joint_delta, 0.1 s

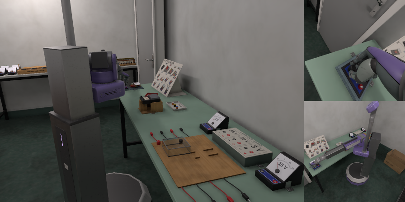R joints -48 79 284 -33 -59 64, 661 568 46, -1 0 -100, 100 -6 -1, 13, tips 14 34 122, 24 62 123, 6 60 122, -8 29 69, -16 30 60. Torso joints 696. Base. Camera -777 -1274 606, 67 68 -31, 71 -71 -4

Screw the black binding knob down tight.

R490502515473439589499t500499500i500501500m500500499r500500502l500500502 B500500500
